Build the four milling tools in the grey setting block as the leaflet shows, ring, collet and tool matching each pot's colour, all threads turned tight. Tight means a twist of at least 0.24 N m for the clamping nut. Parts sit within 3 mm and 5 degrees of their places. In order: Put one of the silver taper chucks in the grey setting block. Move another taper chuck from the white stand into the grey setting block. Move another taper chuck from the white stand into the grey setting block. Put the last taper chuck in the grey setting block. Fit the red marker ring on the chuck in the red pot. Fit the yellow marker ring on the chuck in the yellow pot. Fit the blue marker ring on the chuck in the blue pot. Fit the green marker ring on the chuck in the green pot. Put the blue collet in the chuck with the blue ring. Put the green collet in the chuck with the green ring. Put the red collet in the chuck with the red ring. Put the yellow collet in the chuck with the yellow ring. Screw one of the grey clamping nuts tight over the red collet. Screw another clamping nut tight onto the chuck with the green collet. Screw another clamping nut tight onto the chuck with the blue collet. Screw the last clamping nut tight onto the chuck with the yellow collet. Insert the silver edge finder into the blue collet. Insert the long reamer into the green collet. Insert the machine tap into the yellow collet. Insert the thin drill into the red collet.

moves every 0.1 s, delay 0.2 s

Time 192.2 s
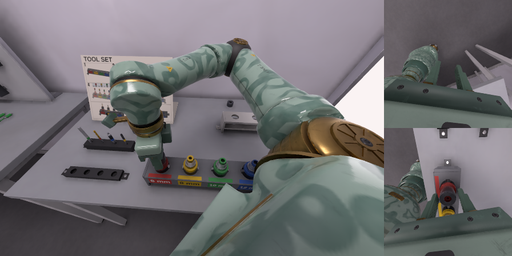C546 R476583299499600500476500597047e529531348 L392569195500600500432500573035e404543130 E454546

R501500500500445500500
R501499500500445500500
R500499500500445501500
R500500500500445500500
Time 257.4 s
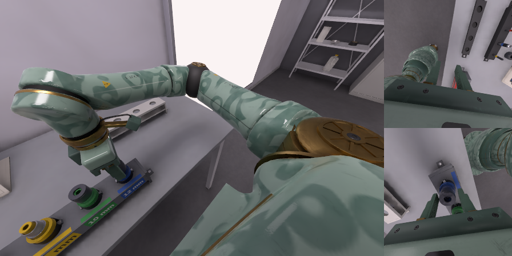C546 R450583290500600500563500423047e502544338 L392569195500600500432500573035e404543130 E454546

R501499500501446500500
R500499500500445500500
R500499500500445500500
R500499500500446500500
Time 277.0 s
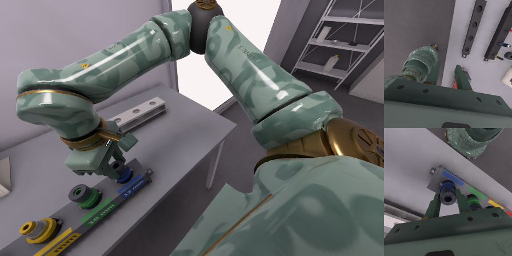C546 R450583290499600500502500400035e505513335 L392569195500600500432500573035e404543129 E454546

hold
R500500499500512500500
R500500499500526500500
R500500499500539500500
R501500499499547500500
R501500499499552500500
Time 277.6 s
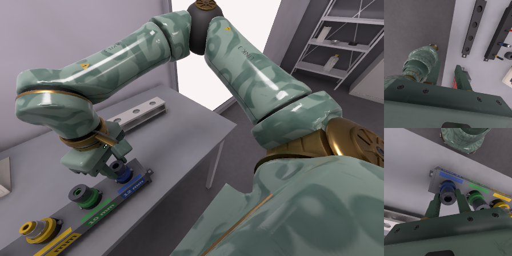C546 R450583290499600500477500403035e505514335 L392569195500600500432500573035e404543129 E454546

R501500499499553500500
R501499499499553500500
R501499499499552500500
R500499499499553499500e498509502
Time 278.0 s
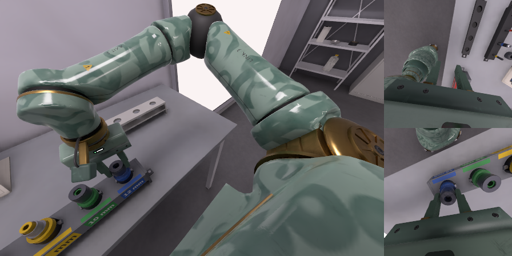C546 R450583290499600500422499438035e505516335 L392569195500600500432500573035e404543129 E454546

R501499499499553500500
R501499499499553500500
R501499499499552500500
R501499499499552499500
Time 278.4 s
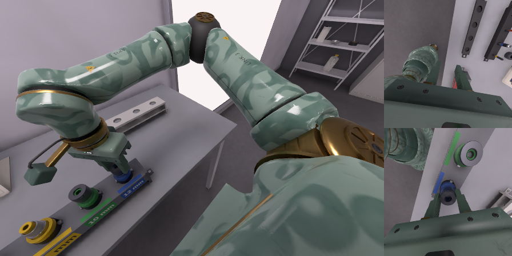C546 R450583290499600500402499521035e505519337 L392569195500600500432500573035e404543129 E454546

R501499499499553500500
R501499499500553500500
R501499499499553500500
R501499499499553500500
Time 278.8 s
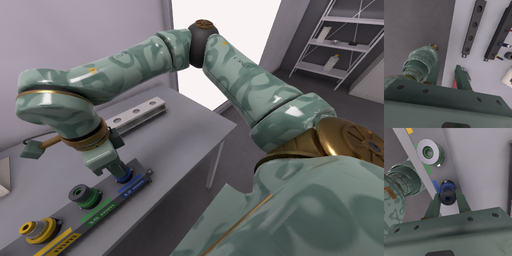C546 R450583291499600500445499583035e505522337 L392569195500600500432500573035e404543129 E454546

R501499499499553500500
R501499498499553500500
R501499498499553500500
R501499498499552500500
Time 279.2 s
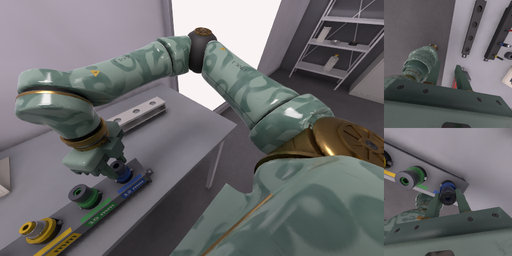C546 R450583291499600501520500598035e504525338 L392569195500600500432500573035e404543129 E454546

R501499498499553500500
R501499498499554500500e499516502
R500499499499553500500
R500499500499553500500
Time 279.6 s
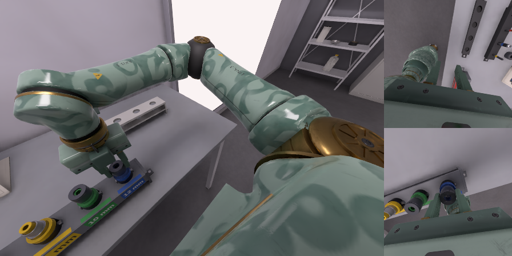C546 R450583290499600501583500556035e504529338 L392569195500600500432500573035e404543129 E454546

R500499500499552500500
R501500499500542500490
R501500499500529500490
R501500500500516500490
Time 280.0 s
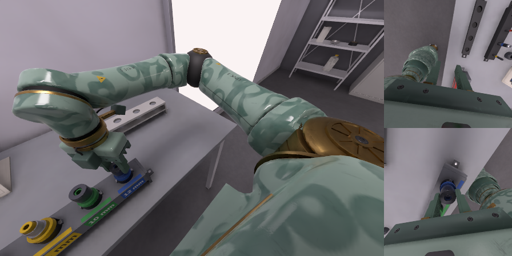C546 R450583290500600500600500492035e503535339 L392569195500600500432500573035e404543130 E454546

hold
R502500500500502500500
hold
hold
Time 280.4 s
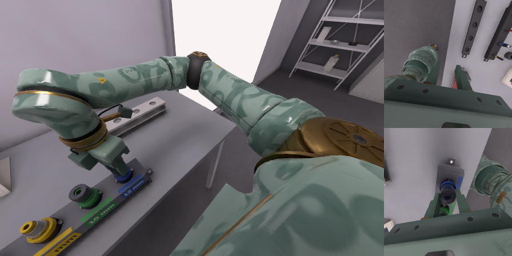C546 R449583290499600500594501466035e503537339 L392569195500600500432500573035e404543130 E454546

hold
R502500500500501500520
hold
hold
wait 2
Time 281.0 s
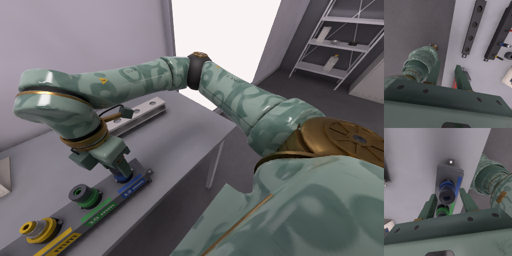C546 R450583290499600500594501465055e503538339 L392569195500600500432500573035e404543130 E454546

hold
E502500
E515500
E540500
E573500
E604500
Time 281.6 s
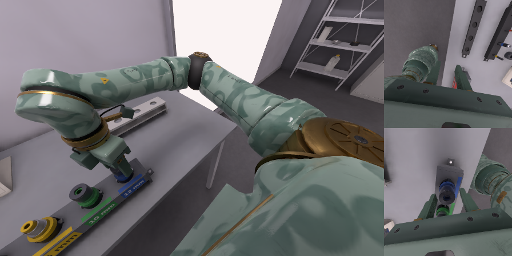C546 R451583291499600500593501464055e504538339 L392569196500600500433500574035e403543131 E455546

R500500500 E630500
E647500
E653500
E648500
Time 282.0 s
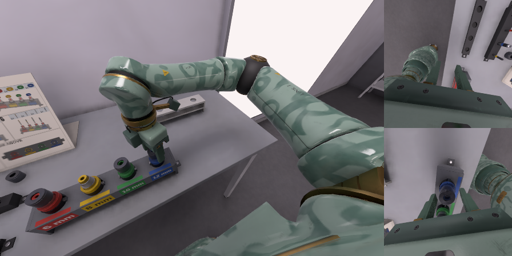C546 R471583303499600500578501438055e537538333 L387569231500600500459500591035e377543165 E472546

E633500
E608500
E576500
hold
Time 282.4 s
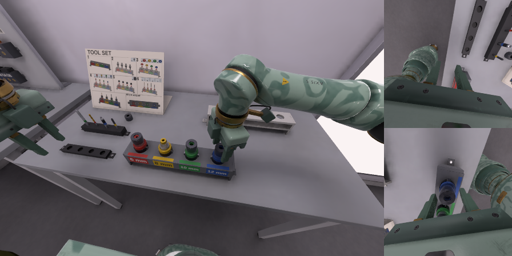C546 R521583306499600501525501403055e591538290 L410569298500600500521500598035e363543251 E509546

hold
hold
hold
hold
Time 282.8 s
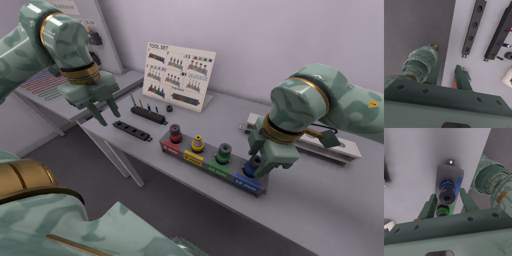C546 R544583295500600501493501400055e605538258 L436569323500600500551500586035e377543293 E528546

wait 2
R500490500 L504501508500498500520
R502481498 L509502518500495500500
R509476492 L514504530500492500500
R518474484 L518506539500490500500
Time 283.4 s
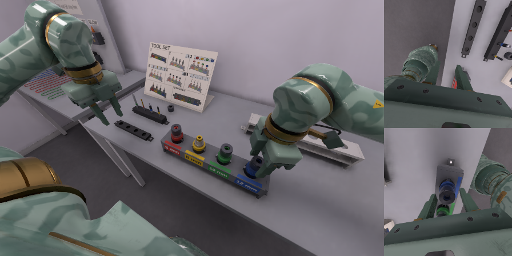C546 R545581295500600501492501400055e606537257 L438569326500600500551500586052e378542296 E528546

R527479475 L522508545501489500500
R533486469 L523510547501488500500
R537491466 L523511548501487499500
R538493465 L523512549501487499500
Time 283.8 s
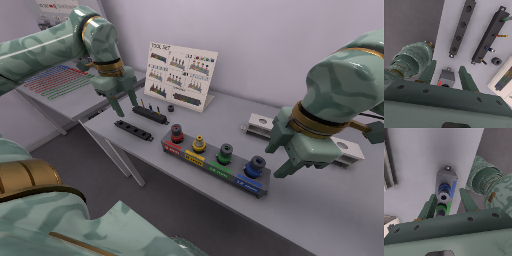C546 R552572288500600502492501400055e612531249 L445572341499600499539501592055e385532305 E528546

R537495465 L523513549501487500500
R537496465 L523515548502488500500
R538497465 L522517548502488499500
R538497464 L521520547502487499500
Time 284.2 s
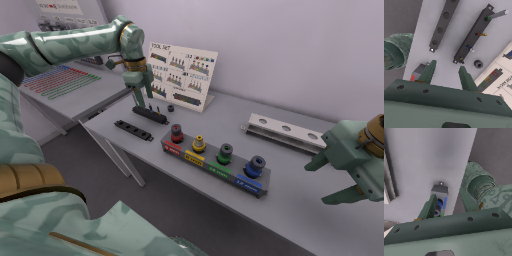C546 R567569274499600502492502400055e623530230 L454577362499600498521502598055e398526317 E528546

R538498464 L521524545501487500500
R538499465 L520528542501488500500
R538500465 L517531535502488500500
R538500464499500499500 L512533527502489500500
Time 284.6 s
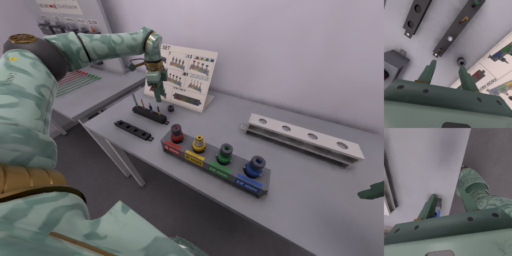C546 R581568261499600502492502400055e630531206 L462584379500600499505501600055e416527327 E528546

R538499464 L507529516501492500500
R537500465 L503522507501495500500
R534500467 L501511502
R531501470499500499500
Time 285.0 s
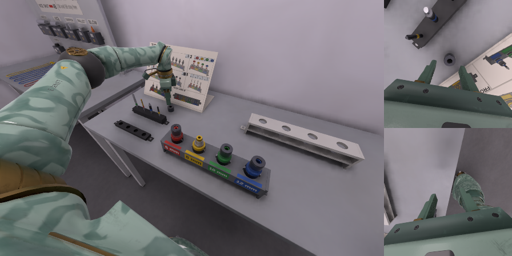C546 R597568247499600502492502400055e628534182 L469597393500600499489501599055e431535333 E528546

R524501477 L500500500
R517501484
R508500492
hold
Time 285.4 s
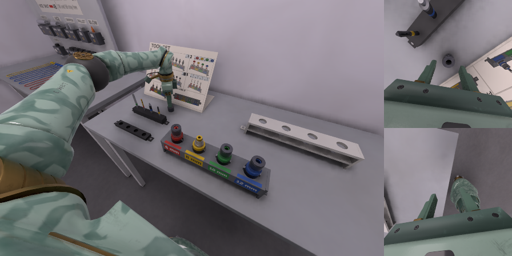C546 R612568233500600502492502400055e623539166 L469602394500600499486501599055e431536333 E528546

hold
R500500500499500500500
hold
L500505500
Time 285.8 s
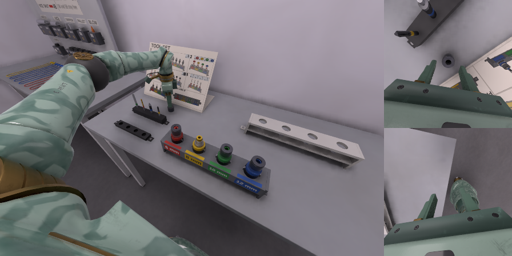C546 R614568231500600501492501400055e622539164 L469602394500600499486501599055e431536333 E528546

L500514500
L500520500501500499500
L500522500
L499519500
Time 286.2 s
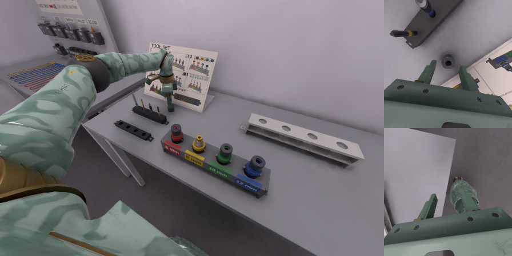C546 R614568231500600500492500400055e622539164 L469605394500600499486501599055e432538333 E528546

L500511500
L500504500
hold
hold
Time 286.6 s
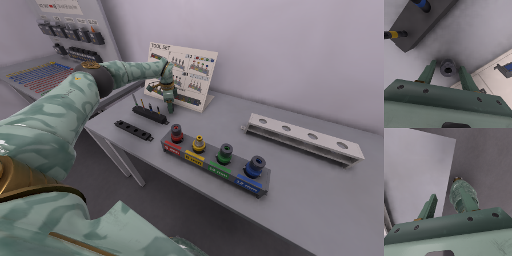C546 R614568231500600500492500400055e622539164 L469612394500600500486500599055e432542333 E528546

L499499500500500500460
L500499500500500500460
L500499499500500500460
L500500499500500500490
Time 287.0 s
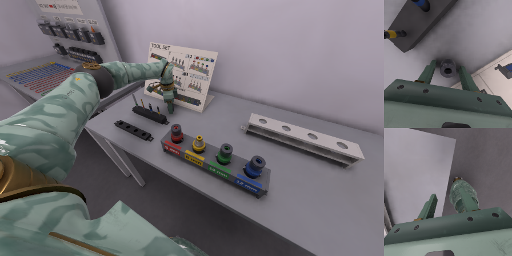C546 R614568231500600500492500400055e622539164 L469613394501600500486500599055e432542333 E528546

L499500500500500500490
L500500500500500500490
hold
hold
hold
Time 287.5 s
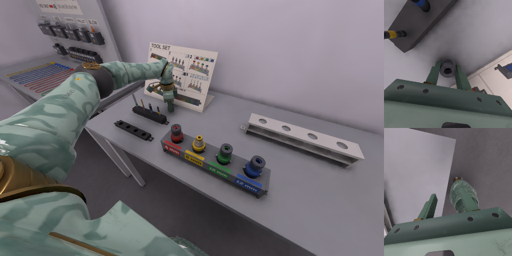C546 R614568231500600500492500400055e622539164 L469613394500600500486500599034e432542333 E528546

hold
L500492498500498500500
L501483495499495500500
L505475487499490500500
L509472478499486500500
L512472471498484499500
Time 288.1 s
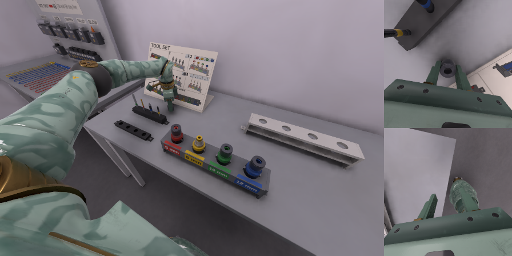C546 R614568231500600500492500400055e622539164 L470609393500600500482500598034e431540333 E528546

L514474467497483499500
L515476465498482499500
L516477464498481499500
L516478463497481499500
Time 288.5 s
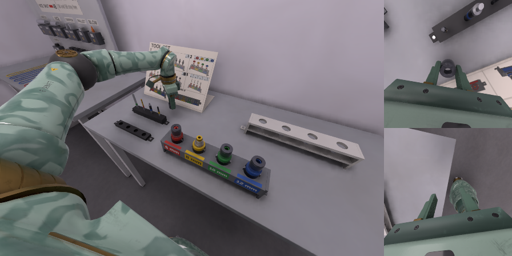C546 R614568231500600500492500400055e622539164 L474600384501600499464502593034e424534331 E528546

L516478464497482498500
L516479463498482498500
L517480463498482499500
L517481462498482499500
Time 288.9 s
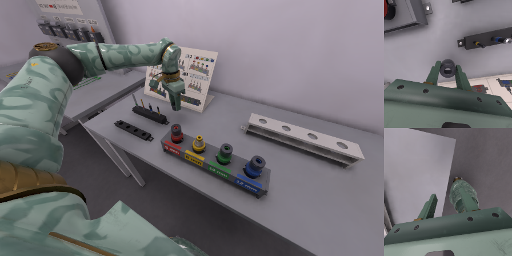C546 R614568231500600500492500400055e622539164 L481589367504600497437505578034e418530329 E528546

L517482462498482498500
L517482462498481498500
L517483461498481498500
L518484460498482498500
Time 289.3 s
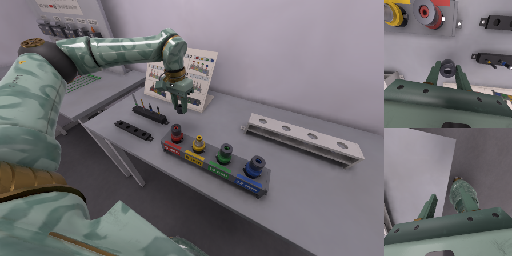C546 R614568231500600500492500400055e622539164 L488581351507600497419507559034e416528328 E528546

L518485461499482498500
L518487461499482498500
L518489461499482498500
L516493463499484499500
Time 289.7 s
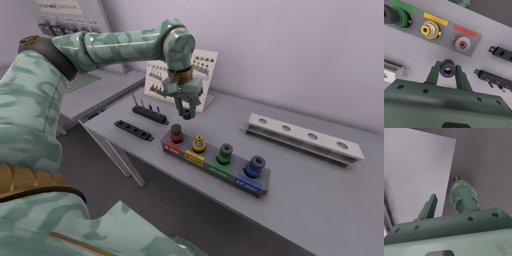C546 R614568231500600500492500400055e622539164 L496575335510599498407510534034e418527328 E528546

L514497467499485499500
L510503477499488498500
L506506486499492498500
L503505494
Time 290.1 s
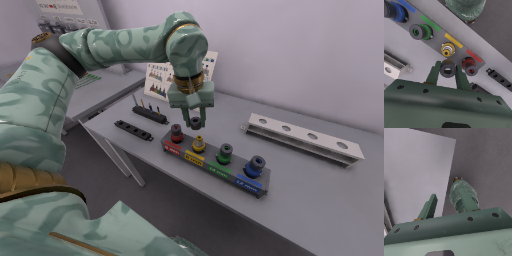C546 R614568231500600500492500400055e622539165 L503572320512599500401512510034e425526330 E528546

hold
hold
hold
L499507499e500498499
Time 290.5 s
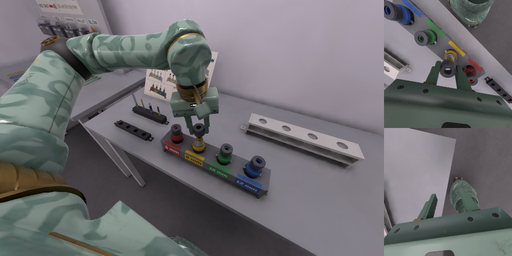C546 R614568231500600500492500400055e622539164 L505574316514599500401514503034e426528331 E528546

L499513498500500501500e500504501
L499514498e502506501
L499512499
L499508500
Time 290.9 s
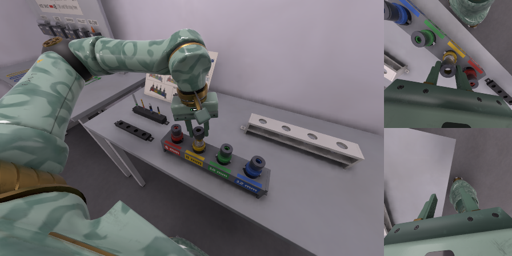C546 R614568232500600500492500400055e622539164 L505577316513599500401513503034e426529331 E528546

L500506500
hold
L501501500
L501500499
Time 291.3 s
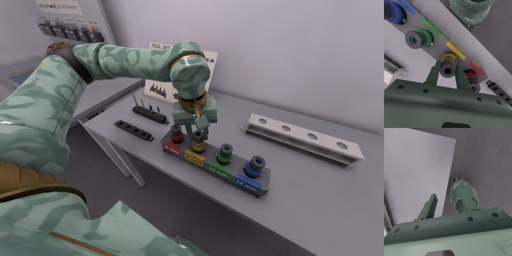C546 R614568232500600500492500400055e622539164 L505581316513599500401513503034e426531332 E528546

L501500499
L501500500501500503500
L500501500501500507500
L500503499500500509500
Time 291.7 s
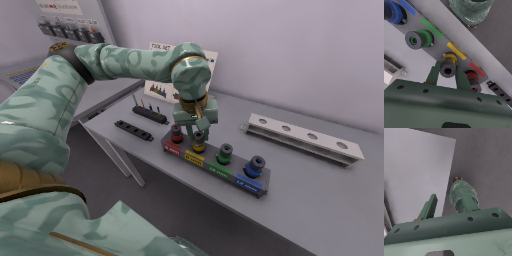C546 R614568232500600500492500400055e622539164 L505582316513599500401513503034e427531332 E528546

L499503499500500509500
L499503500
L500503500
hold
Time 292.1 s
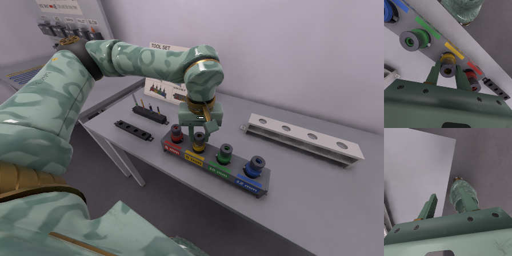C546 R614568232500600500492500400055e622539164 L505583316501600501400501503034e433528333 E528546

hold
L499501499500512500500
L499501499500527500500
L499501500500541500500
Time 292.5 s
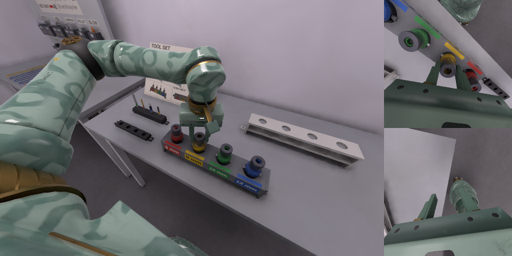C546 R614568232500600500492500400055e622539164 L505583316500600501400500505034e434528333 E528546

L499501500500550500500
L499501500500555500500
L499501499500556500500
L499501499500556501500
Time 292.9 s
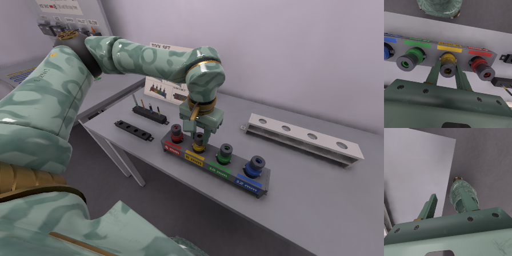C546 R614568232500600500492500400055e622539165 L505583316500600501422500563034e434526332 E528546

L499501499501556501500
L500501499501556500500
L500501499500557500500
L500501499500557501500
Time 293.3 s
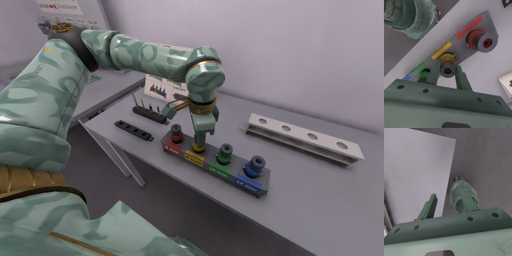C546 R614568232500600500492500400055e622539164 L505584316500600501493499600034e434523332 E528546

L500501499500557501500
L499501499500557500500
L499500499500556500500
L499500499501556501500
